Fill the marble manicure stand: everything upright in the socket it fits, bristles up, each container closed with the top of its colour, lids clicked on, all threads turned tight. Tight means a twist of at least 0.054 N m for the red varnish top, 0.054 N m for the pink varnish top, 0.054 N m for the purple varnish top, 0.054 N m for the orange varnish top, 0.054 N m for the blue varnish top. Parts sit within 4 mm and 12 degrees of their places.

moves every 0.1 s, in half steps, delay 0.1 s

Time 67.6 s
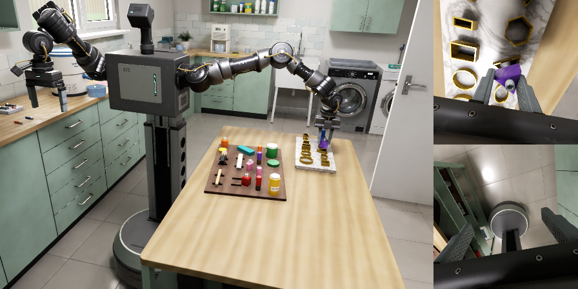C523 R356587520500600500405500531110e341517583 L630647604500600500597500475035e570549618

L500510500
L500516500
L498520501503500501500
L498524501
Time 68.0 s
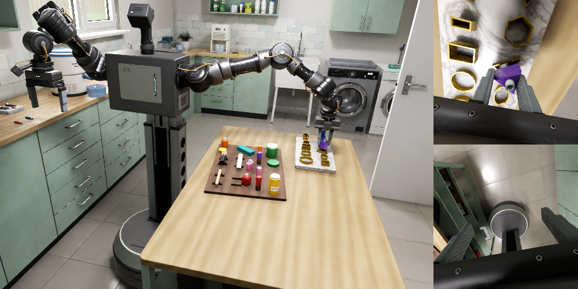C523 R356587520500600500405500531110e341517583 L631649604500600500597500475035e571550618

L500524500
L500520500
L500512500
L498506501
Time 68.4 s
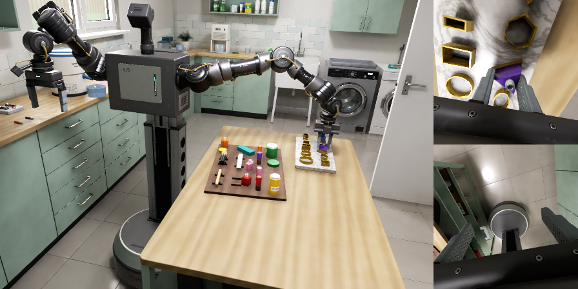C523 R356587520500600500405500531110e341517583 L630654604500600501597500475035e572553616

hold
hold
hold
L500500500500500500513
